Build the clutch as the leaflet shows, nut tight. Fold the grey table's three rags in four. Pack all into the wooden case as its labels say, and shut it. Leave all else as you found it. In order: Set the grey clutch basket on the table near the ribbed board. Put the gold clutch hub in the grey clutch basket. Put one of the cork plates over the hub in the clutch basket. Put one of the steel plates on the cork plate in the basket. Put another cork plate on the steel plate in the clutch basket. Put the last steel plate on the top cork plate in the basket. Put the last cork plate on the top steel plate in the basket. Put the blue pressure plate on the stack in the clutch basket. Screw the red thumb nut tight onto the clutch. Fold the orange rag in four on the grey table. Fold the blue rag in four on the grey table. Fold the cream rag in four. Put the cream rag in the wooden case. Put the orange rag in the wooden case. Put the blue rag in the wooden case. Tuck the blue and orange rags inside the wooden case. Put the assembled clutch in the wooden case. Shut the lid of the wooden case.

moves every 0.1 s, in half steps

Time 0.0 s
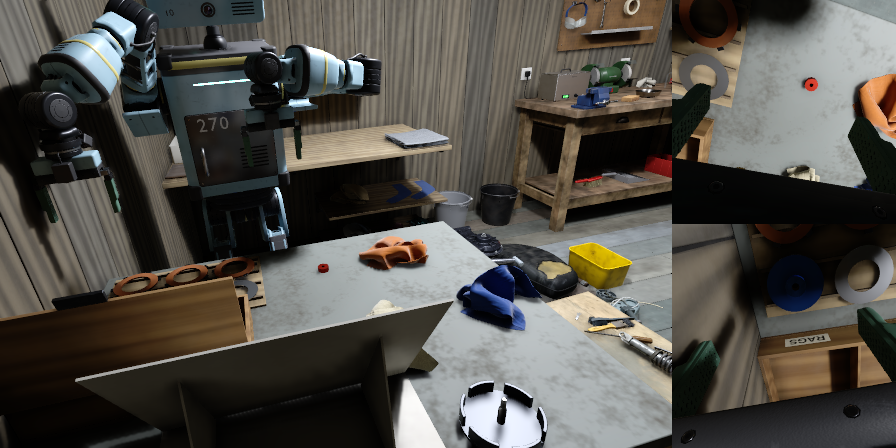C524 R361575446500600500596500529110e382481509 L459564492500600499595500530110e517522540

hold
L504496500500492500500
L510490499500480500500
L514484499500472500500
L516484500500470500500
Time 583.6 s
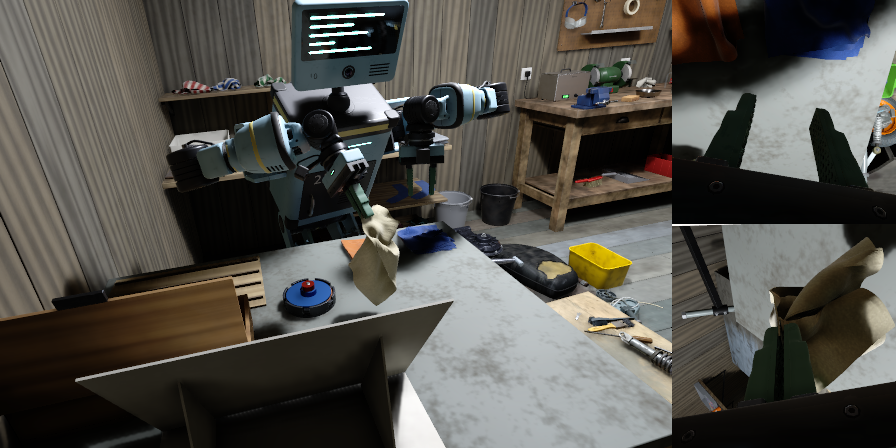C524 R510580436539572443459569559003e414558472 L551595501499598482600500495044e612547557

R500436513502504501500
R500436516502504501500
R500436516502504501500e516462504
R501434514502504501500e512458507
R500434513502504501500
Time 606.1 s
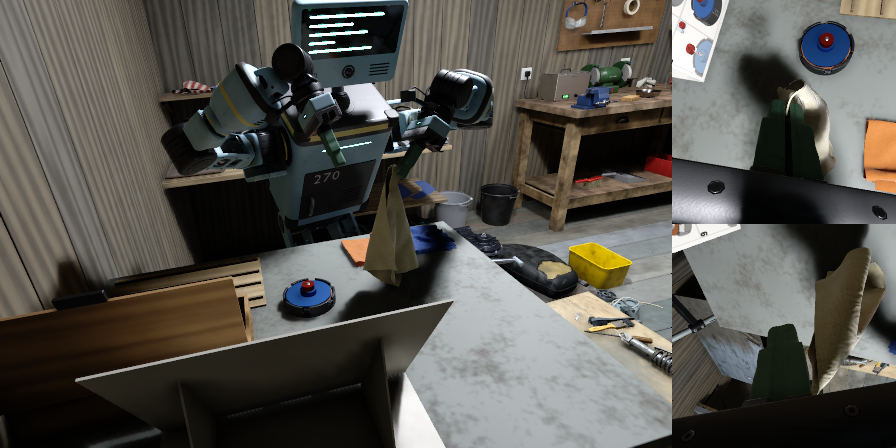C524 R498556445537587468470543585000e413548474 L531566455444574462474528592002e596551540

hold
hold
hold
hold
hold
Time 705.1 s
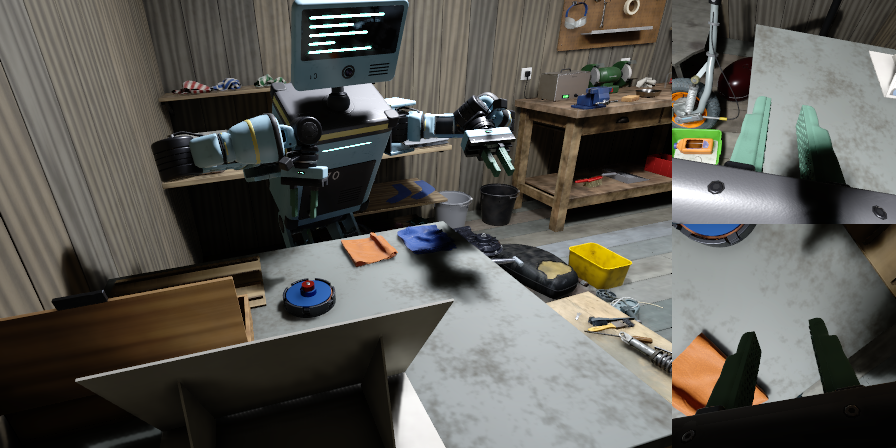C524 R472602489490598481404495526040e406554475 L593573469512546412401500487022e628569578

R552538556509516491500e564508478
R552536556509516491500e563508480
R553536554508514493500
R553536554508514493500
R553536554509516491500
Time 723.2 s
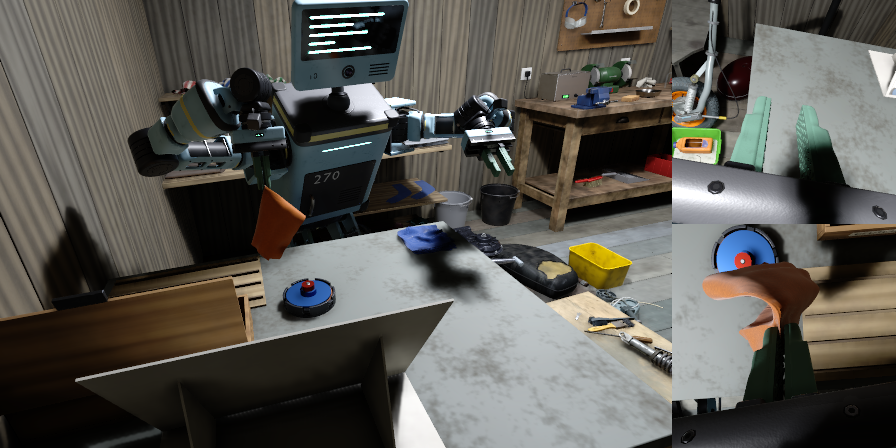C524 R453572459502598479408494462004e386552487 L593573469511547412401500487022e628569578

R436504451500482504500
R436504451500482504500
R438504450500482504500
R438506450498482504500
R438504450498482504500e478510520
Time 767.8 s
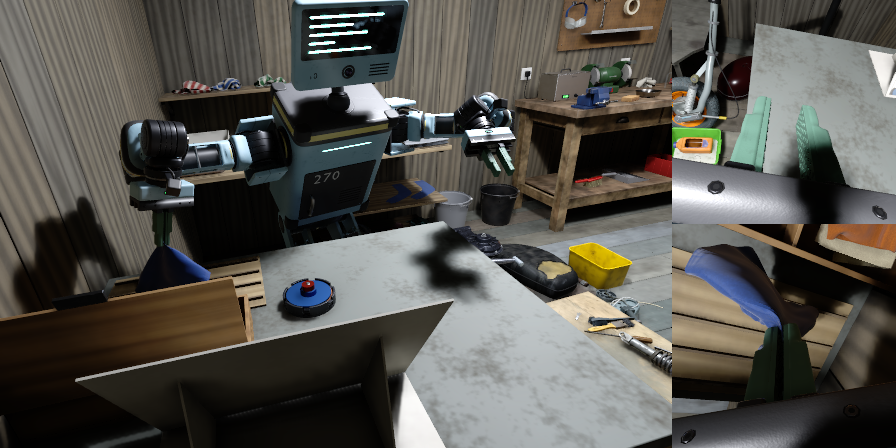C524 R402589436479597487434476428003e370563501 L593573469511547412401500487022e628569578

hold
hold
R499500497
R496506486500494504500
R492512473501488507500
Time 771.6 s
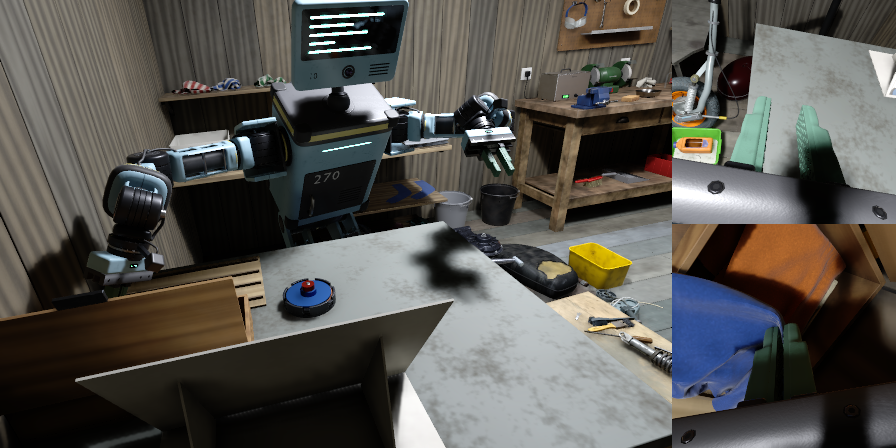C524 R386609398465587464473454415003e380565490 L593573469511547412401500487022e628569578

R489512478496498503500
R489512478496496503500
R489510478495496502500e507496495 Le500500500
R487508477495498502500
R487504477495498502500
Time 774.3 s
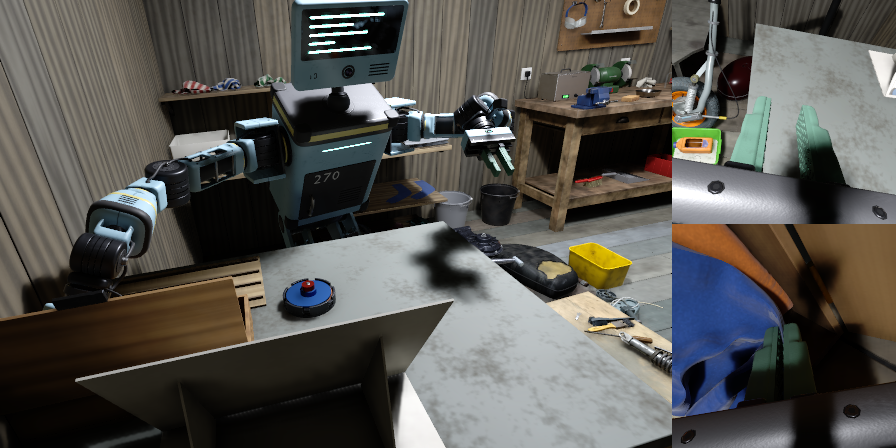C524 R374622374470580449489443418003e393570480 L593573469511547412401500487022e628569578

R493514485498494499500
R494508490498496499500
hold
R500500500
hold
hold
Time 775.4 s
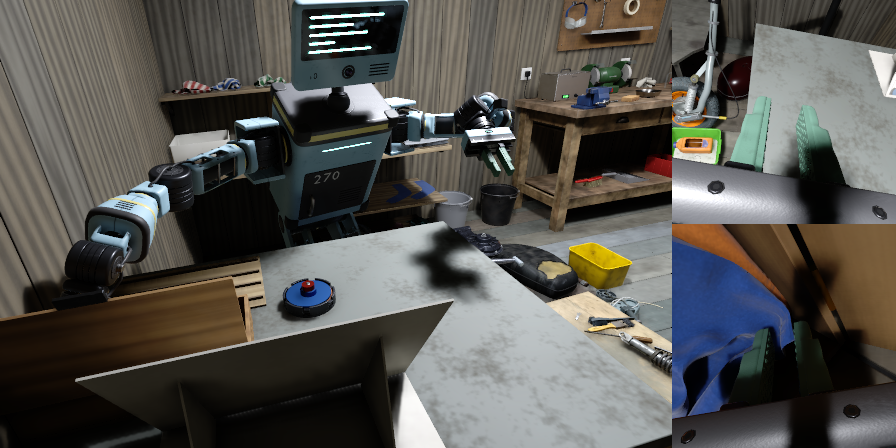C524 R373624373472580447491443419018e396572478 L593573469511547412401500487022e628569578

R499502502500502500500
R500494500
R500482500
R501478498
R499476497
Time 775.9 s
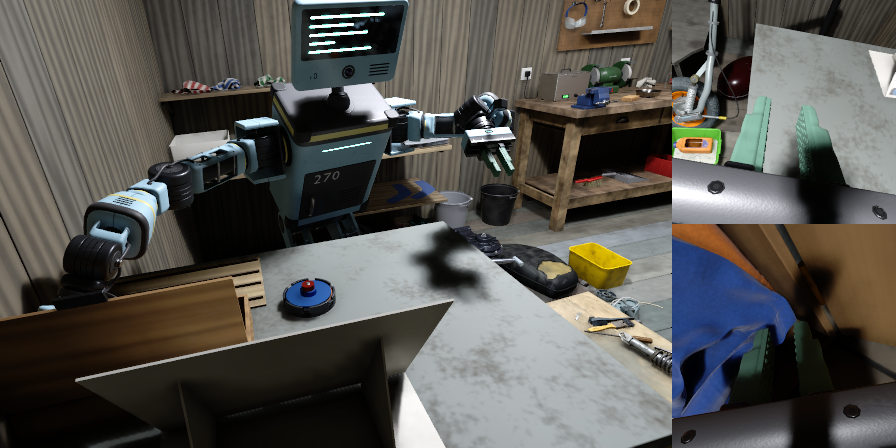C524 R373620373471580447490443419018e396571478 L593573469511547412401500487022e628569578

R502474501501502498500
R503468504503506495500
R503464506504508493500
R503464506504508493500
R503464506504508493500
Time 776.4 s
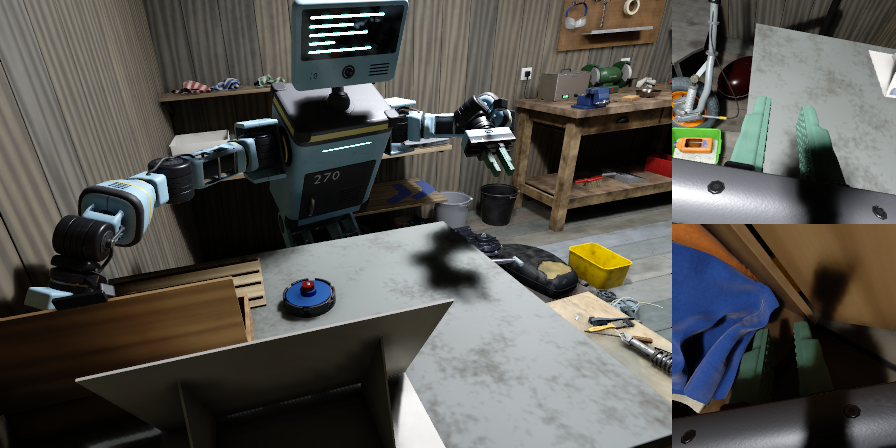C524 R373612374472583451483446418018e397567478 L593573469511547412401500487022e628569578

R504468505504508493500
R503480504
R502494501
hold
hold
R505494512499508490526
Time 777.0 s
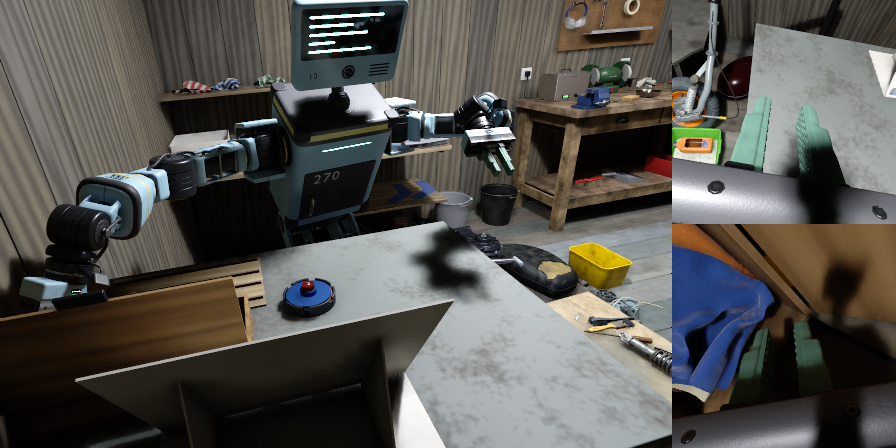C524 R374608374473584453479447418018e399565477 L593573469511547412401500487022e628569578

R510486524497514480500
R511482531497516476500
R512486532497514476500
R513486530497514476500
R511486529497516476500
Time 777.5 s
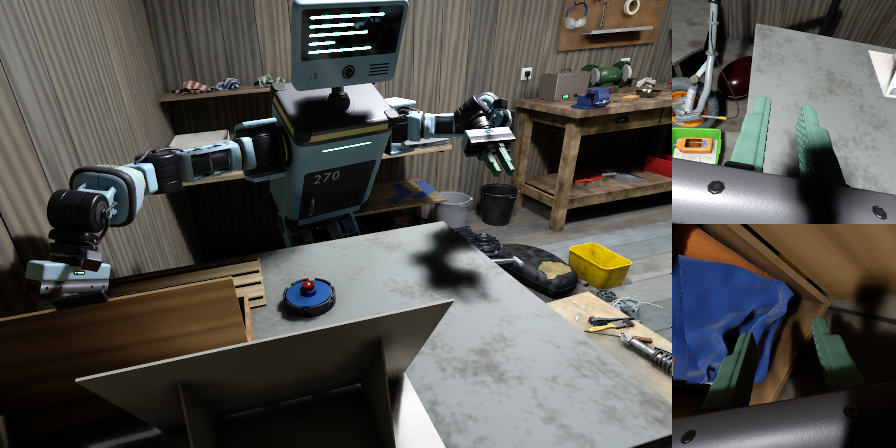C524 R377604382484587453458451424044e387563484 L593573469511547412401500487022e628569578

R512484527498516474500
R512484527497514476540
R512490525495516477540
R509494521492518477540
R507498520491520479533
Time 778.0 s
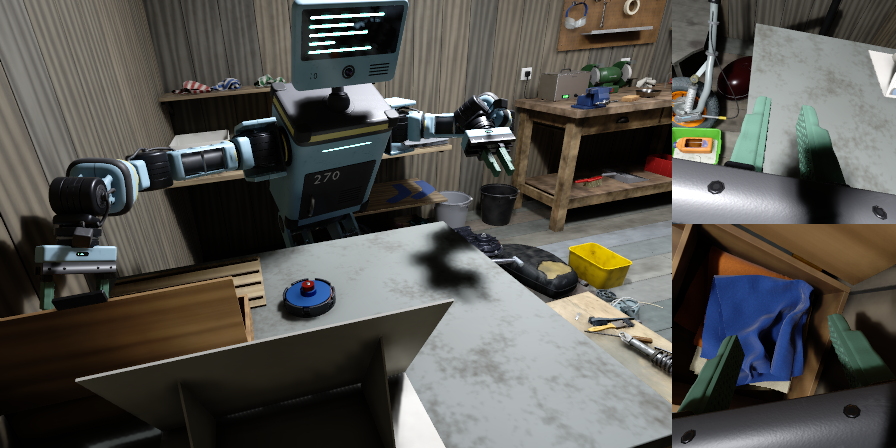C524 R380601389496587450437459434075e378564492 L593573469511547412401500487022e628569578

R507498520490520481500
R507498520491520479500
R506496519491520479500
R507496517491520479500
R508496518491520479500
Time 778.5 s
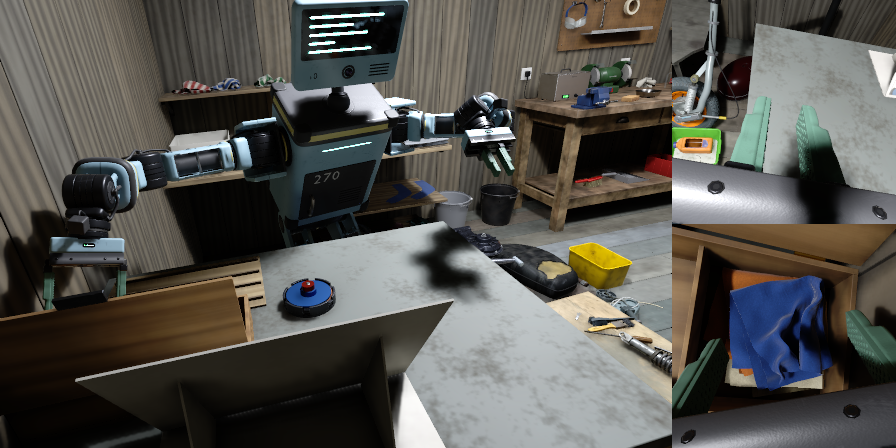C524 R382600393501582443420467450094e370567500 L593573469511547412401500487022e628569578

R507498520490520481500
R506498519490518481500
R503498511493510487500
hold
hold
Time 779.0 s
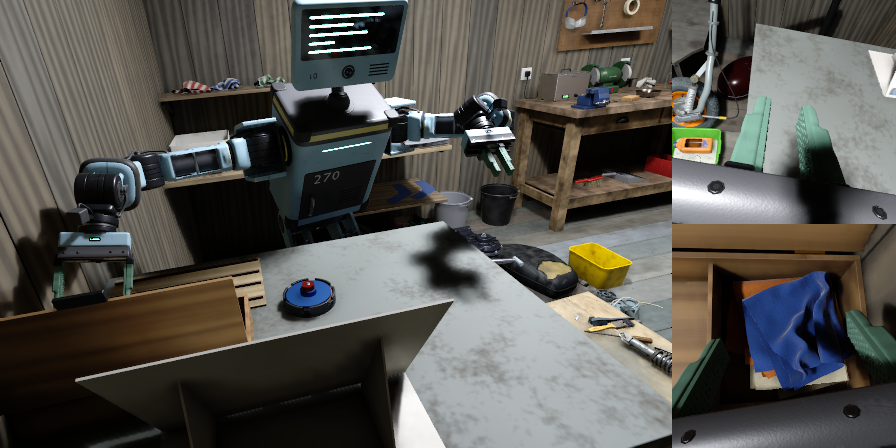C524 R383599397504577437410476465094e366569506 L593573469511547412401500487022e628569578

hold
R495518497511504501460
R492534493520508504460
R493542492524510506460
R492542493524510506460
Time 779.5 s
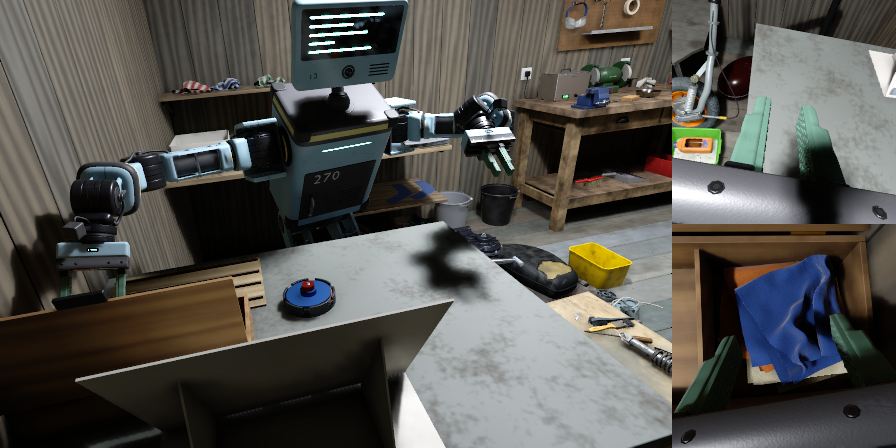C524 R382605396500584446409478466064e370568501 L593573469511547412401500487022e628569578

R490542492527508505471e536486458 Le500498500
R490540492525508504500
R490538492524510506500
R491542495526510507500
R492540493525508504500
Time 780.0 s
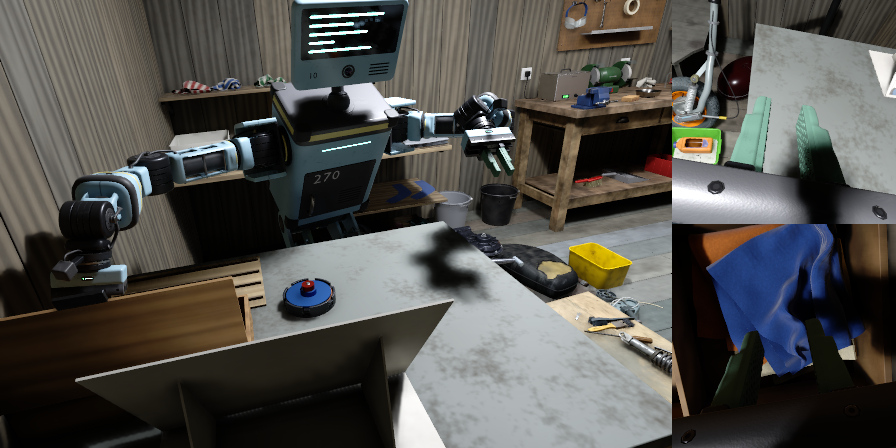C524 R380616394492594468407481469035e381566489 L593573469511547412401500487022e628569578

R492536493522508505500
R495522497514506503500
hold
hold
R500500500
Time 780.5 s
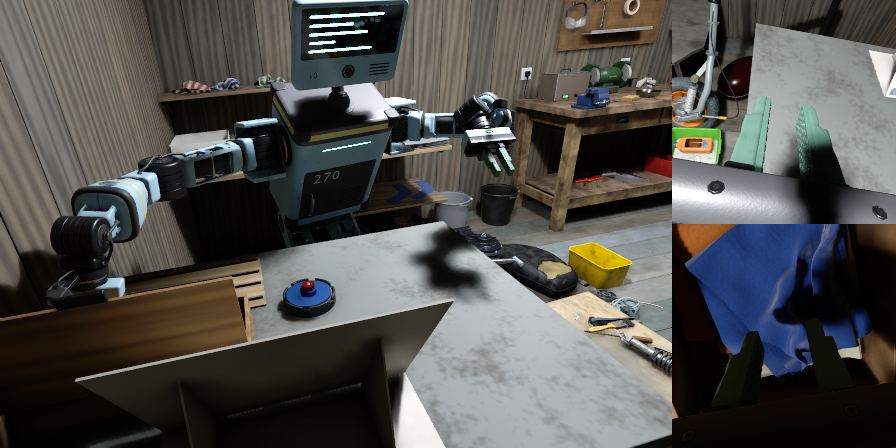C524 R378621394489597479406483471035e390567482 L593573469511547412401500487022e628569578

R500502500500500500496
R497508505504500502500
R493512512505500503500
R490516515507500504500
R490518515508502502500
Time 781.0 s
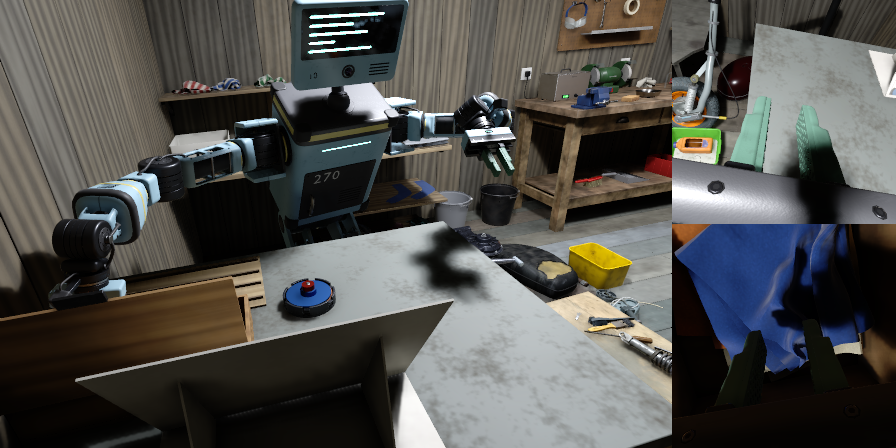C524 R377624396487598482406482470031e389567482 L593573469511547412401500487022e628569578

R495520509
R498520504502500501500
R500520500
R500520500
R500514500
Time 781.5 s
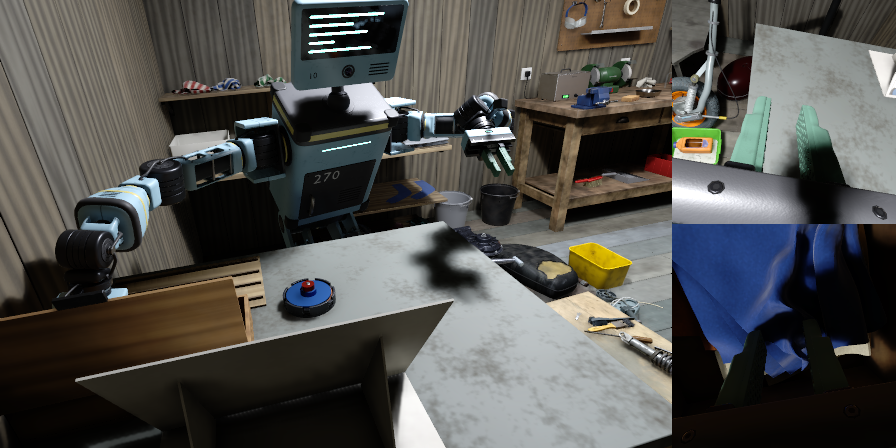C524 R377629397486598485406482470031e390569482 L593573469511547412401500487022e628569578

hold
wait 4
R500502500
R500504500
hold
R499504497
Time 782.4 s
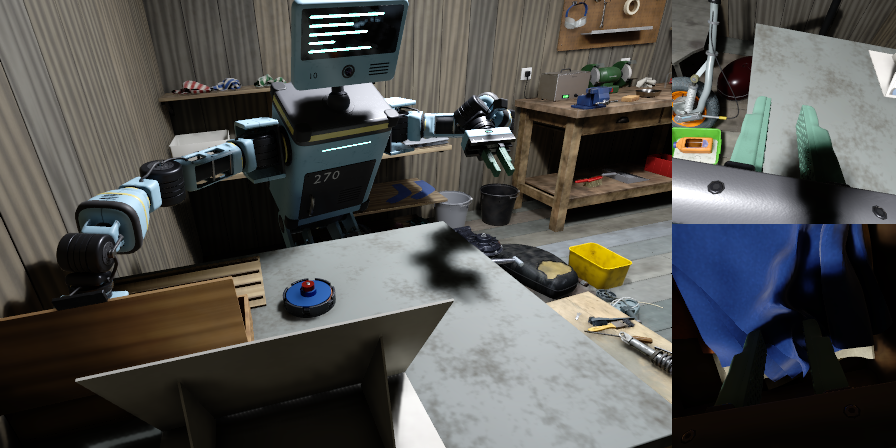C524 R376630397486598485406482470031e390570482 L593573469511547412401500487022e628569578

hold
R500504500
hold
hold
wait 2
R500504500
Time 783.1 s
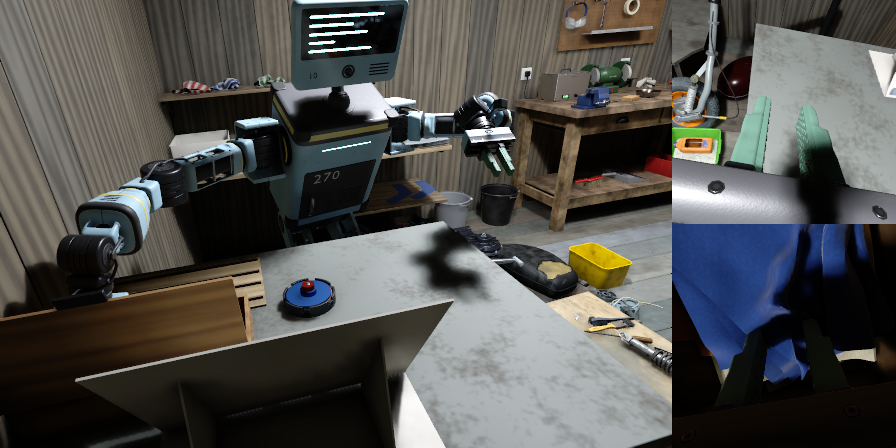C524 R376631397486598485406482470031e390570482 L593573469511547412401500487022e628569578

R500506500
R501506498
R501504498
R500504500
hold
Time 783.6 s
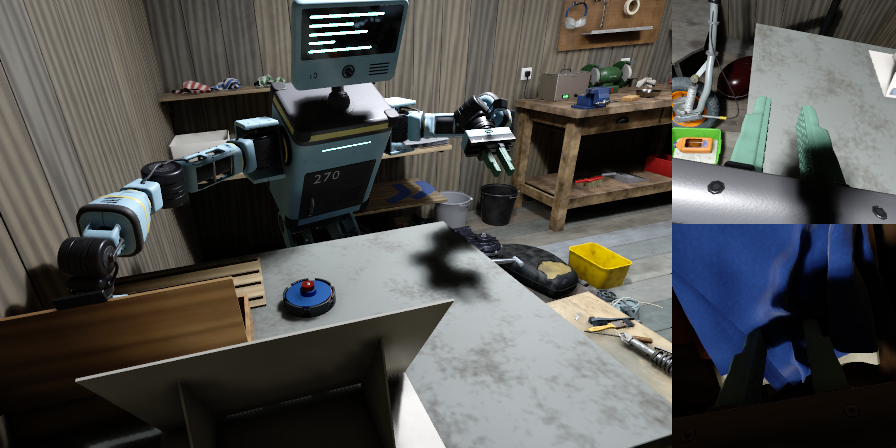C524 R376632397486598485406482470031e390571482 L593573469511547412401500487022e628569578

hold
R500502500
hold
hold
R498502499
hold
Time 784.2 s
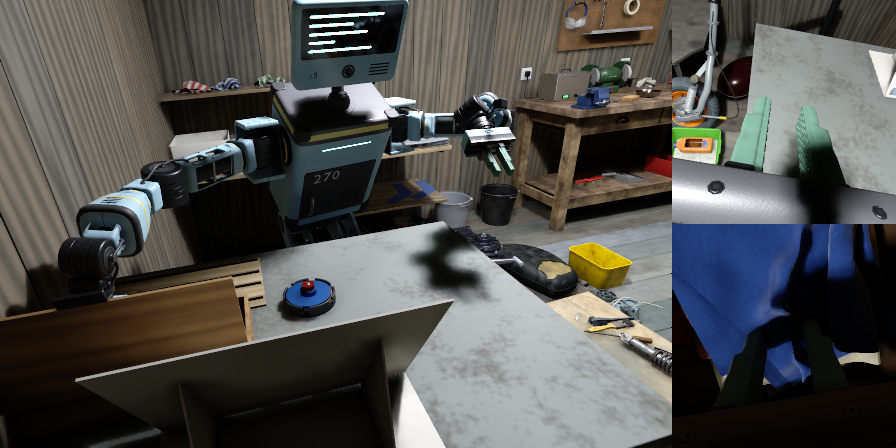C524 R376632397486598485406482470031e390571482 L593573469511547412401500487022e628569578

R501502498
hold
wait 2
R500502500500500500507
hold
R498502499
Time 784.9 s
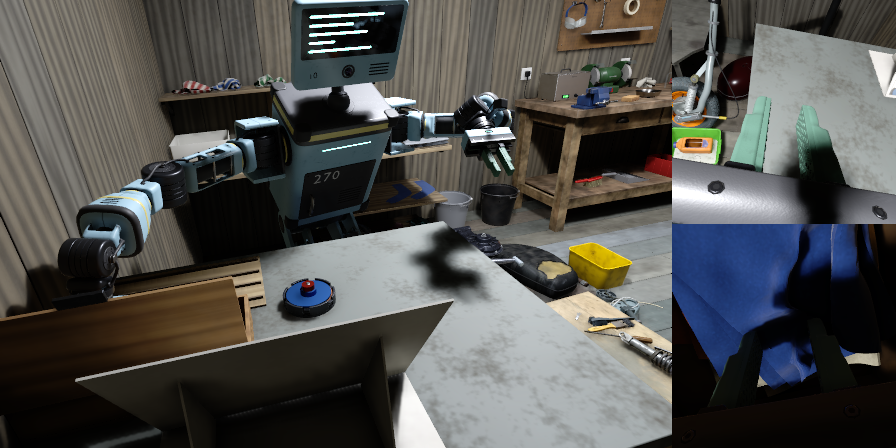C524 R376632397486598485406482470037e390571482 L593573469511547412401500487022e628569578

hold
R500500500500500500507
hold
R498502499
hold
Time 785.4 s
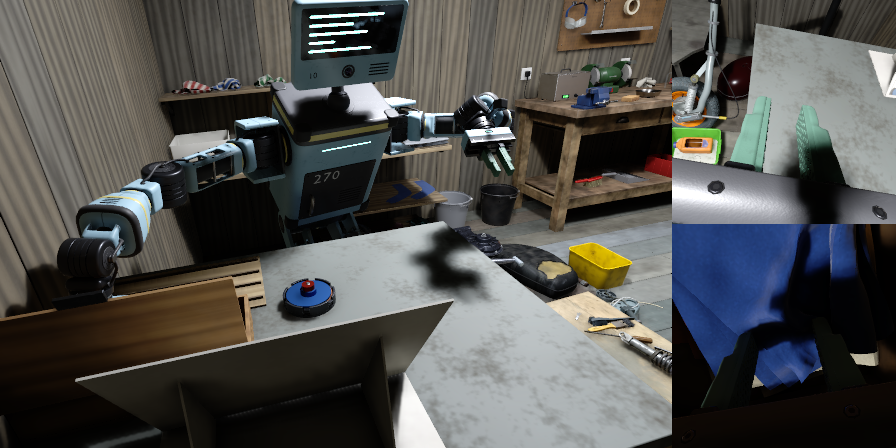C524 R376632397486598484406482470044e391571481 L593573469511547412401500487022e628569578

hold
R500502500
hold
hold
hold
hold
hold
R500504500
hold
R500502500
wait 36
R500502500500500500506
R500500500
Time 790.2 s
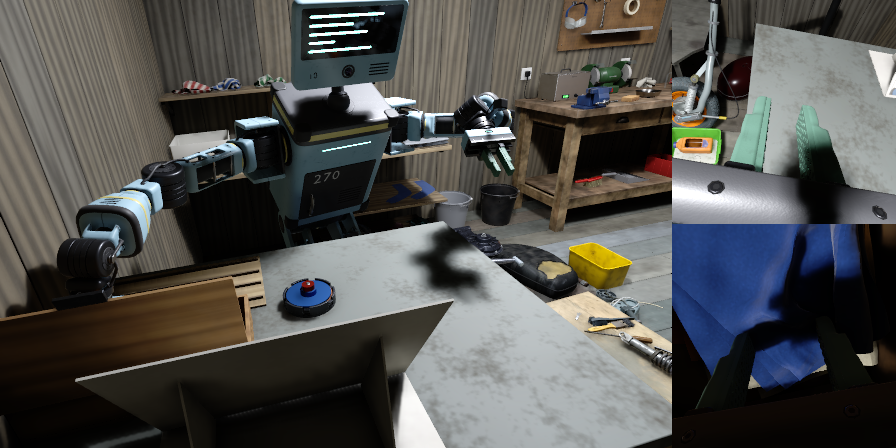C524 R376632397487598484406482471050e390571481 L593573469511547412401500487022e628569578

hold
hold
R500500500500500500507
hold
R499502497
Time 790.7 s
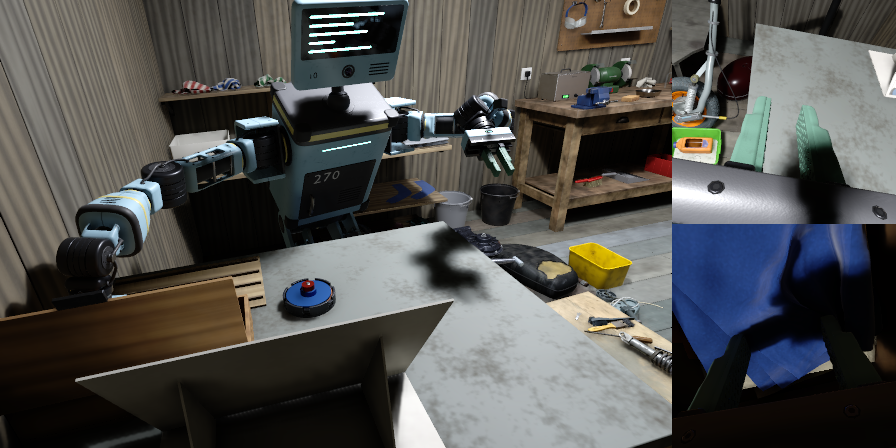C524 R376632397487598484406482471057e390571482 L593573469511547412401500487022e628569578

hold
R500500500500500500507
hold
R498502499
hold
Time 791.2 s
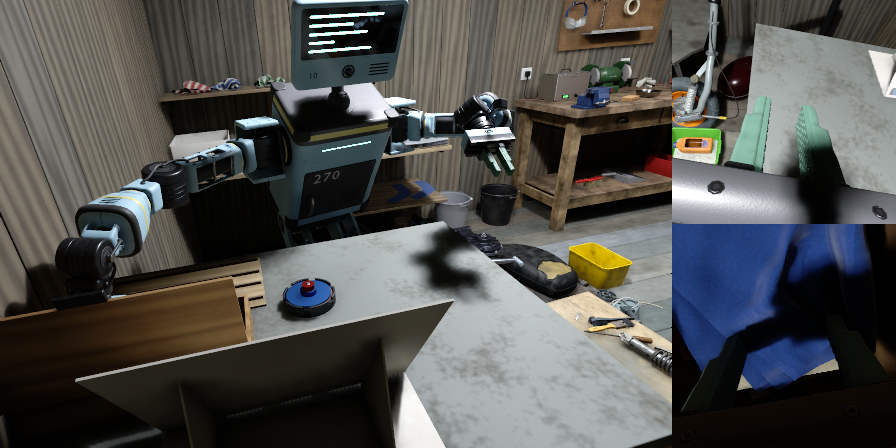C524 R376632396487598484406483471064e391571481 L593573469511547412401500487022e628569578

hold
hold
R497502501500500500504
R496502500500500500509
R495500497
R495502497501500503505
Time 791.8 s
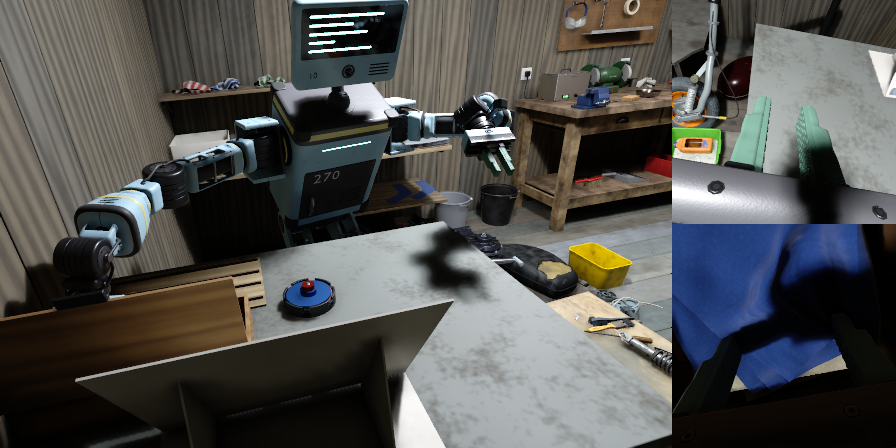C524 R375632396487598484406483471078e391571481 L593573469511547412401500487022e628569578

R495502497
R494502499500500500504
R492502498
R495502497500500500505
R495502497
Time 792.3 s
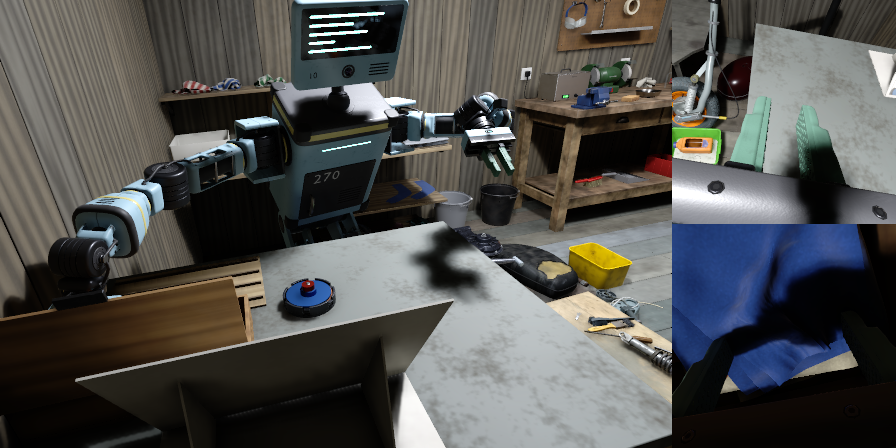C524 R374632396487598485406483471087e393571480 L593573469511547412401500487022e628569578

R495502497
hold
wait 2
R498500499
R500496500
R502492501501500503500
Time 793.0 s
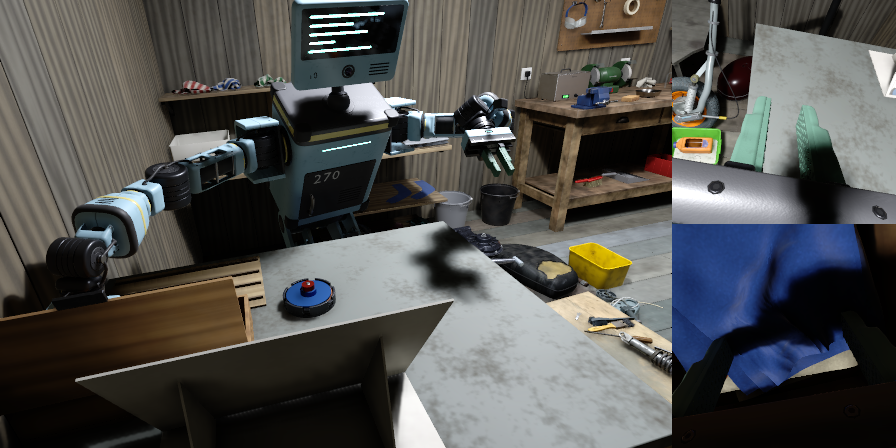C524 R373631396487598485406483471087e393571480 L593573469511547412401500487022e628569578

R506482501
R512472502499500502500
R514468503494498499500
R511468504490498497500
R508468502489498496500
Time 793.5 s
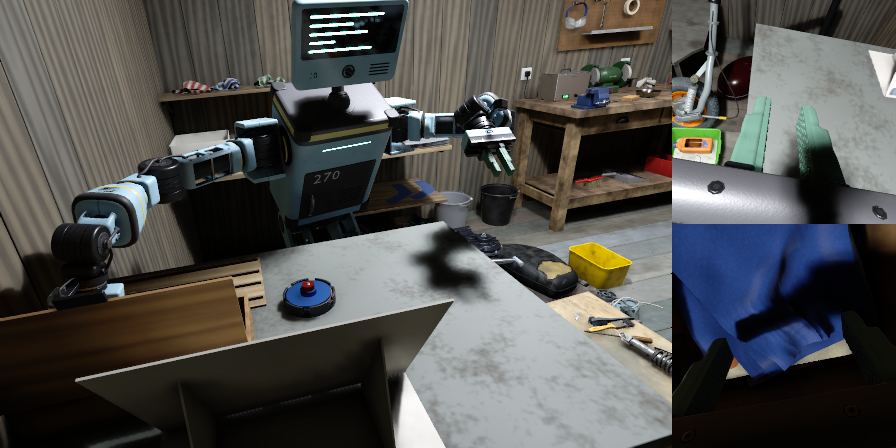C524 R376625396487597481406482470087e388568483 L593573469511547412401500487022e628569578

R509466500489498496500
R509466500489498496500
R511466501487498495507
R512470500483496493500
R513472498479496493500
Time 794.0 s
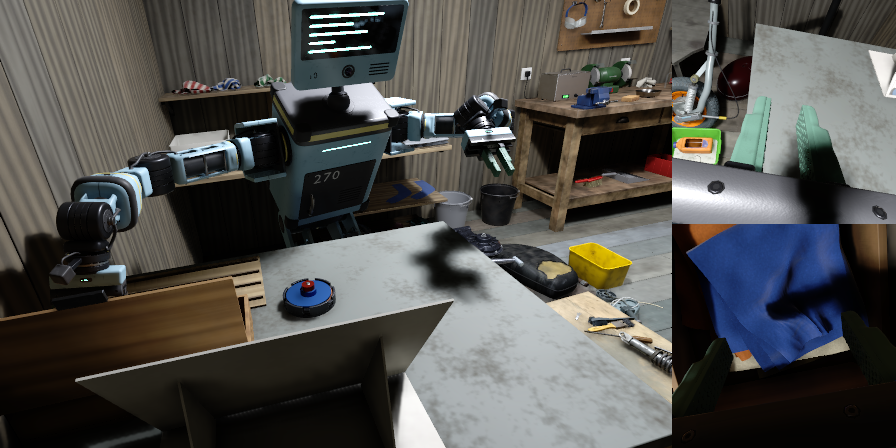C524 R378616396491595471406482471087e379566490 L593573469511547412401500487022e628569578

R514472499479496493500
R514470499477496492500
R515470497477496492500
R513472498479496493500
R510484499487496495500
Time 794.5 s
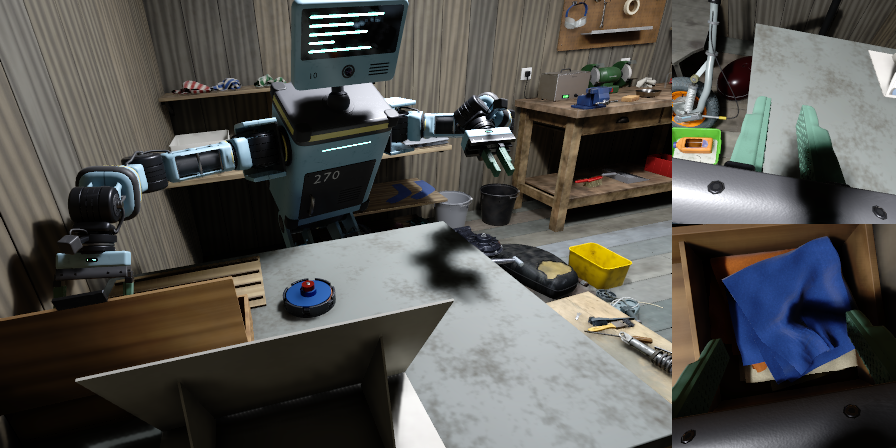C524 R382609396498587451406482471094e371567499 L593573469511547412401500487022e628569578

R503496499
hold
hold
R496516507509502500460
R495532513518502501460
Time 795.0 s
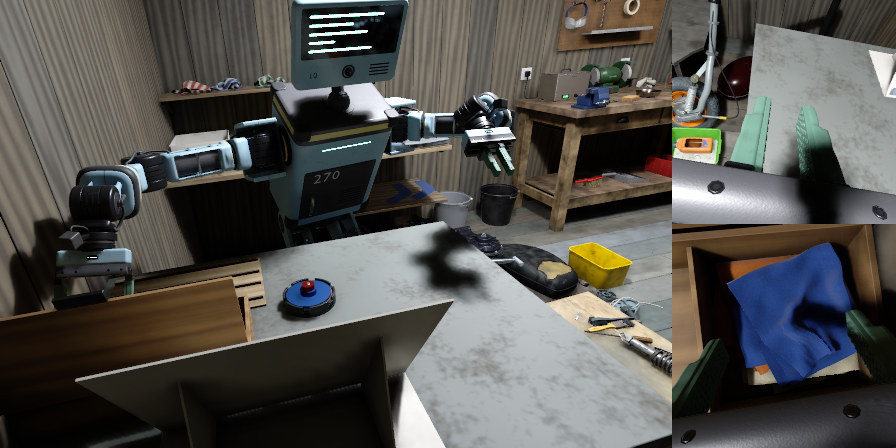C524 R382608396500586450406483471088e371568499 L593573469511547412401500487022e628569578

R494538515521502503460
R492536514521504503460
R491536516521504503460
R493538517522504501500
R493536517521502500500
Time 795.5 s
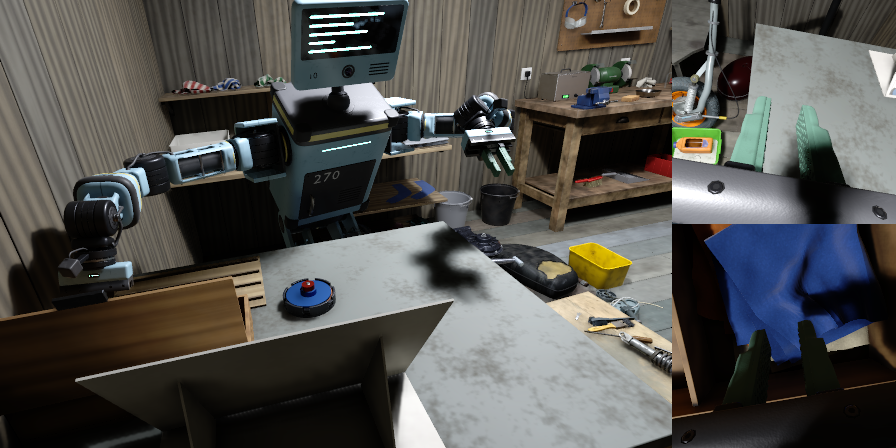C524 R381618400497595468405487470019e375568495 L593573469511547412401500487022e628569578

R492536514520502502500
R493534512520502502500
R498532508519502503500
R499532506517502502500
R499532506515502501500
